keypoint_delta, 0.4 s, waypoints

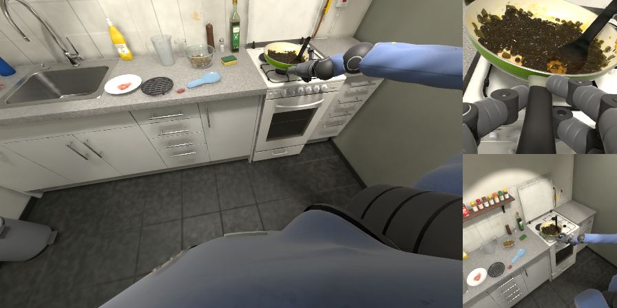R 339 411 833, -7 45 89, 99 -8 12, 4, tips 0 -21 178, 15 16 179, -15 -4 166. Base. Camera 511, 0 82 57, 100 1 0

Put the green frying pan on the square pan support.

R497507497502487505493487504t500511496i500493497m500494495 B500500500
